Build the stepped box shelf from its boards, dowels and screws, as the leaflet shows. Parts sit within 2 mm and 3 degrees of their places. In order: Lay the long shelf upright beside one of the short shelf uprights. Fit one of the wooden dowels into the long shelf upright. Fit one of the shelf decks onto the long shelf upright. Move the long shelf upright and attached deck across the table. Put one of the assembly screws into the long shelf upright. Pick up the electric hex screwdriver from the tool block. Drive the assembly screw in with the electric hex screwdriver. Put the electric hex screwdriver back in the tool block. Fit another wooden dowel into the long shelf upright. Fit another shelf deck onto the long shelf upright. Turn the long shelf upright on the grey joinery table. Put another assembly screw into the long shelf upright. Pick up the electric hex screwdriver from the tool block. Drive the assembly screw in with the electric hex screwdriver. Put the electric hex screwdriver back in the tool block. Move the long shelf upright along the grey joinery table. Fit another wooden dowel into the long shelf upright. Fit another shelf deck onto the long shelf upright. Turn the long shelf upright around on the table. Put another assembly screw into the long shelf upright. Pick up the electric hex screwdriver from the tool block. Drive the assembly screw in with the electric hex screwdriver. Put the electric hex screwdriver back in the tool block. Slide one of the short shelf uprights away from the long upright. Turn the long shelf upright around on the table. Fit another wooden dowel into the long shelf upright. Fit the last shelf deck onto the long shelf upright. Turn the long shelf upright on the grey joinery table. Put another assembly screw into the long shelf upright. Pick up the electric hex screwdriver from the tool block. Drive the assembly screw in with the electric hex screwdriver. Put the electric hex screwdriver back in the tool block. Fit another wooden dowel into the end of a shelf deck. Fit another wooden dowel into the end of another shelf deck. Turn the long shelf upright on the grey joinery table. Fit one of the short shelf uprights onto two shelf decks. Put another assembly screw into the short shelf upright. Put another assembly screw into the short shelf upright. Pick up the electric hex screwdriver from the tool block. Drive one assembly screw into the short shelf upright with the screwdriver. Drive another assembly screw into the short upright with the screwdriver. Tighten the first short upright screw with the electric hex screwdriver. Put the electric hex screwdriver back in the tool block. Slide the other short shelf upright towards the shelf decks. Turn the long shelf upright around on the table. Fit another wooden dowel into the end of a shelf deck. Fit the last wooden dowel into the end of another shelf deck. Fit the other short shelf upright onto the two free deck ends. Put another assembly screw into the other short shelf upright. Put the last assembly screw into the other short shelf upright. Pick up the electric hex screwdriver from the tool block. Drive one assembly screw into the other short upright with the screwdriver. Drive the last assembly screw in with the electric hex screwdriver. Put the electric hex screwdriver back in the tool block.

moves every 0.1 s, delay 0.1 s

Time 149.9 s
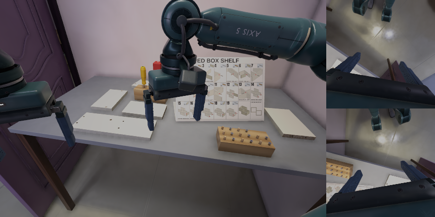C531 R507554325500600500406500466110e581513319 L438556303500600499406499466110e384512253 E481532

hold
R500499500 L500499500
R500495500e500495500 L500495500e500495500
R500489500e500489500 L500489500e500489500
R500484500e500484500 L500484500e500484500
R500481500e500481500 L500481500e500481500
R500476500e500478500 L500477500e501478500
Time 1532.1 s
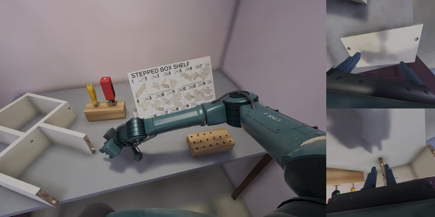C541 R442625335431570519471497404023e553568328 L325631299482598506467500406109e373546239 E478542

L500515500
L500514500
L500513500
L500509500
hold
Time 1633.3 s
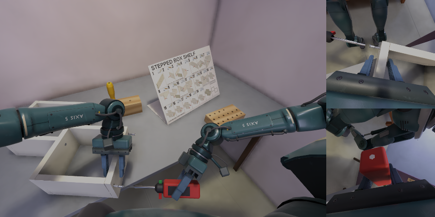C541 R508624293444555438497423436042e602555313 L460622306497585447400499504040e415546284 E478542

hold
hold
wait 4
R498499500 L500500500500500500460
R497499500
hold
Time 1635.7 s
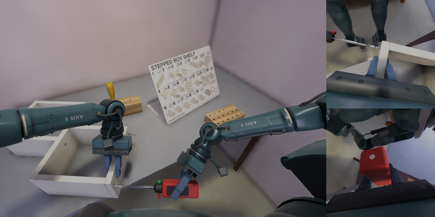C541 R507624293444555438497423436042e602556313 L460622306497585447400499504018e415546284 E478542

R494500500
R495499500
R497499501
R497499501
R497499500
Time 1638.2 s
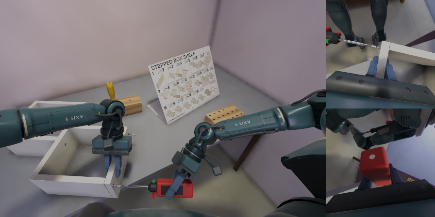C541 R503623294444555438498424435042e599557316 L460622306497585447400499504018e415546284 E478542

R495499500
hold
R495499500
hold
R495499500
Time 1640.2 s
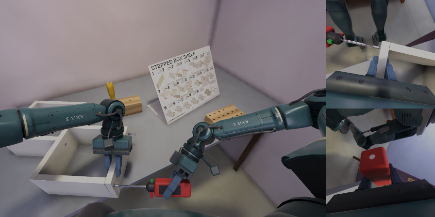C541 R501623294444555438498424434042e598557316 L460622306497585447400499504018e415547284 E478542

R496499500
R496499500498500499500
hold
hold
R495500499
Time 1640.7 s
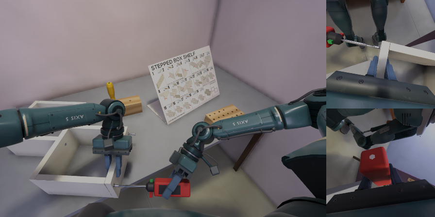C541 R501623294444556438498425434042e597557316 L460622306497585447400499504018e415547284 E478542

hold
hold
R495499499
hold
R495499499
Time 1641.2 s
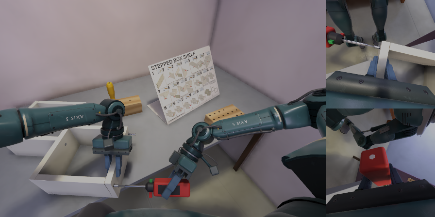C541 R501623294444556438498425434042e597557317 L460622306497585447400499504018e415547284 E478542

R495500499
R495500499
hold
R495499499
R495499499
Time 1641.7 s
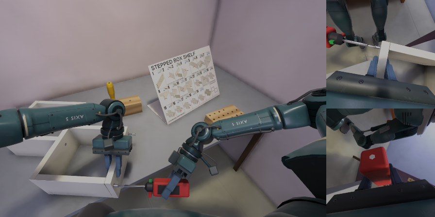C541 R500623294444556438498425434042e597557317 L460622306497585447400499504018e415547284 E478542

hold
R494500499
hold
hold
R494499499
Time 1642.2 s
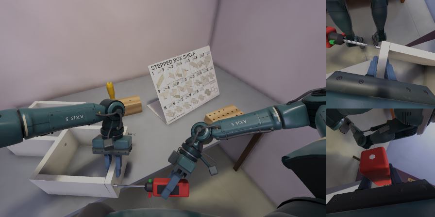C541 R500623294444556438498425434042e597557317 L460622306497585447400499504018e415547284 E478542

R494499499
R493500499
hold
hold
R494499499
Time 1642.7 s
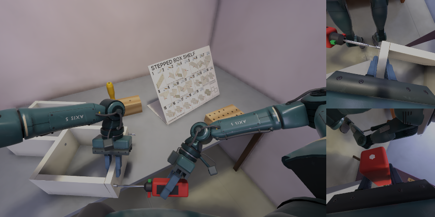C541 R499623294444556439498425434042e596557317 L460622306497585447400499504018e415547284 E478542

R494499499
hold
R494500499
hold
R494500499
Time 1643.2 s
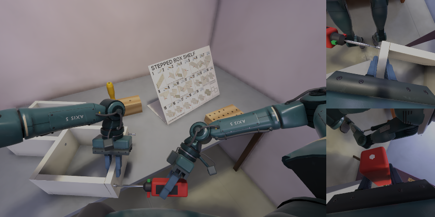C541 R499623294444556439498425434042e596557317 L460622306497585447400499504018e415547284 E478542

hold
hold
R495499499
R495499499
hold
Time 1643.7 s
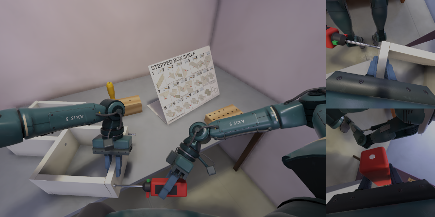C541 R498623294444556439498425434042e595558318 L460622306497585447400499504018e415547284 E478542

R495500499
R495500499
hold
R495499499
R495499499
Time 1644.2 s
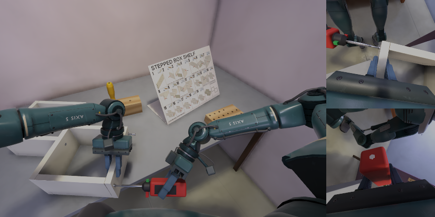C541 R498623294444556439498425433042e595558318 L460622306497585447400499504018e415547284 E478542

hold
R495500498
R495500498
R494499499
hold
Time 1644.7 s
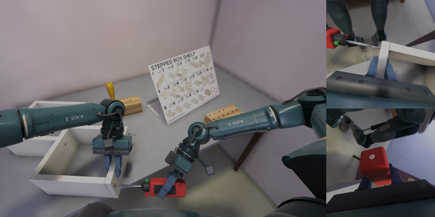C541 R497624294444556439498426433042e595558318 L460622306497585447400499504018e415547284 E478542

hold
hold
R494500498
hold
hold
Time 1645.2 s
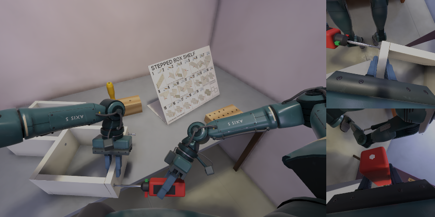C541 R497624294444556439498426433042e594558318 L460622306497585447400499504018e415547284 E478542

R494499499
hold
hold
hold
hold
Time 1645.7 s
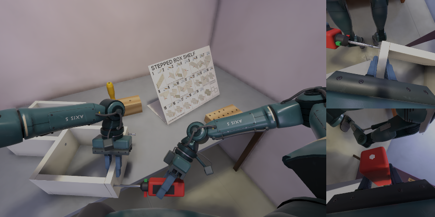C541 R497624295444557439498426433042e594558319 L460622306497585447400499504018e415547284 E478542

hold
hold
R496499498
hold
hold
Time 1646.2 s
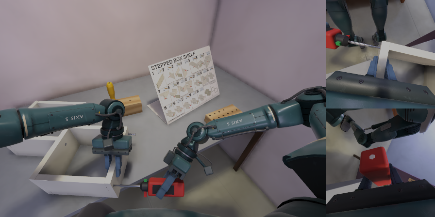C541 R496624294444557440498427432042e594558319 L460622306497585447400499504018e415547284 E478542

R495499498
hold
R494499499
hold
hold
hold
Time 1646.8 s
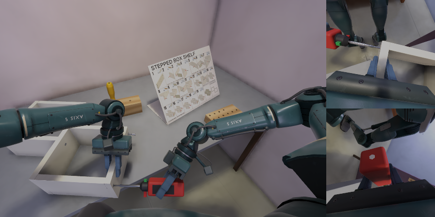C541 R496624295444557439498426433042e594558319 L459622306497585447400499504018e415547284 E478542

L508500500
hold
L508500500500496498500
hold
L509500500
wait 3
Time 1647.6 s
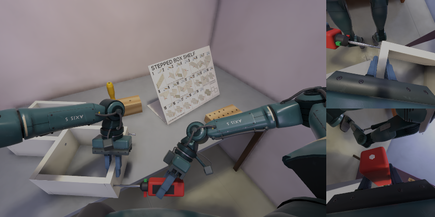C541 R496623295444557439498426433042e594558319 L459622306497585447400499504018e415547284 E478542

hold
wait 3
R496499498 L507500500500497498500
R498499498 L505500500500498499500
R500499498 L503500500500499499500
R502499498 L501500500500500500500
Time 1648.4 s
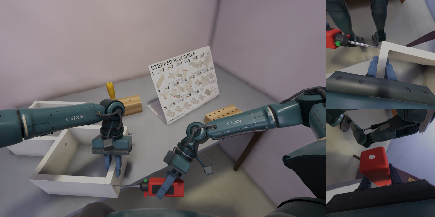C541 R496623294444557439498426433042e594558319 L460622306497585447400499504018e415547284 E478542

R502500498497501499500
R502500499498500499500 L500500500
R502500500499500499500
R502500500501500499500
R504500499
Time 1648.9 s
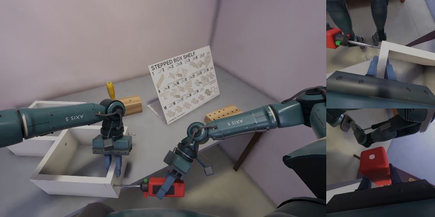C541 R497623294444557440497427432042e594557318 L460622306497585447400499504018e415547284 E478542

R506500499
R506500500
R506500501
R506499500501500500500
R505499499
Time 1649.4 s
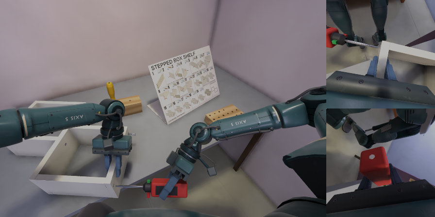C541 R499624294445558441496427432042e596557317 L460622306497585447400499504018e415547284 E478542

hold
hold
hold
hold
R501499500501500500500
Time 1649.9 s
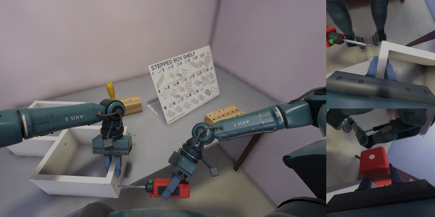C541 R500624294444559441496428431042e597556317 L460622306497585447400499504018e415547284 E478542

hold
hold
hold
hold
R508495500 L500500500500500500522
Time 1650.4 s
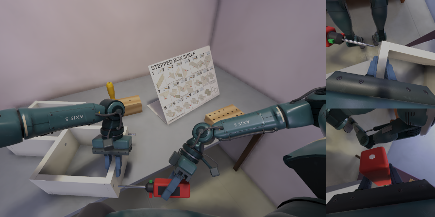C541 R501624294445559442496428431042e598556317 L460622306497585447400499504018e415547284 E478542

R515488499
R515476499
R511468499
R507470500
R505478500 L500498500
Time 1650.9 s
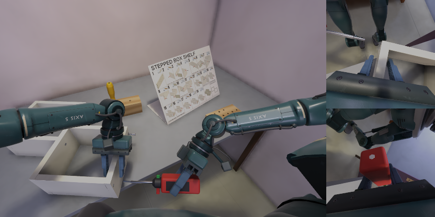C541 R507613294444560442496428430042e605550312 L460622306497585447400499504040e415547284 E478542

R503487500 L500488500
R501495500 L500476500
L500465500
L500460500e494475499
L500465500
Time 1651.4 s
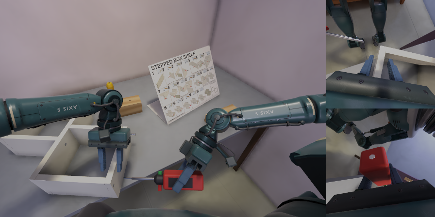C541 R508609294445559442496428430042e607548310 L460613306497585448400499504040e413541283 E478542

L500475500
L500487499
L500495500
hold
hold
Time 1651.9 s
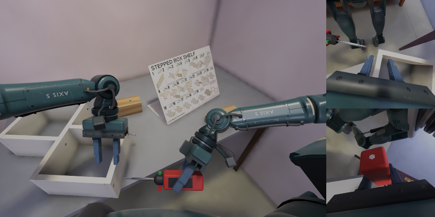C541 R508609294445559442496428431042e607548310 L460601306497585448400499504040e412535283 E478542

hold
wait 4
R504507514507500500500 L502500502501492499500
R507515530515500499500 L504499504503482499500
R509519545521500499500 L506499507506474498500
R510520554524500499500 L507498508507470498500
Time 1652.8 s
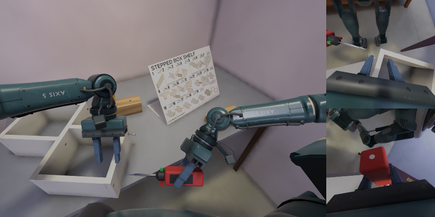C541 R509612300445565448496436423042e607548310 L461601307504586449400500491040e409535281 E478542

R509519560526500498500e497495504 L507498509507468498500e477495486
R507517561526500498500 L507499510507467497500e478494485
R504515561525499499500 L506499511507467497500e479493484
R501515558523499499500 L506499511507467497500
R499512548518500499500 L506499511507467498500
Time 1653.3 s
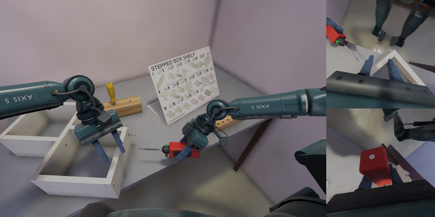C541 R513622328446582479495472404042e606547312 L464602312530591470419507442040e398533274 E478542

R498508534513500500500 L505499511507467498500
R499504518508500500500 L504500510507468497500
L503499511508468497500
R500499500 L503499511508467498500
L503500511507467498500
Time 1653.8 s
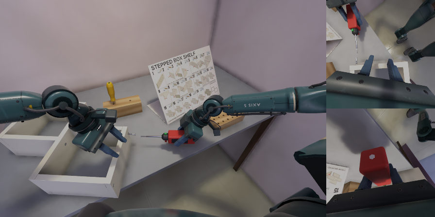C541 R512626346447585500496497400042e602548315 L467601317542591505467520408040e390528266 E478542

L502501510506468497500e506486502
L501501510506468497500e503500503
L500500510507467498500e502510505
L500501510507467498500
L500500510508467497500
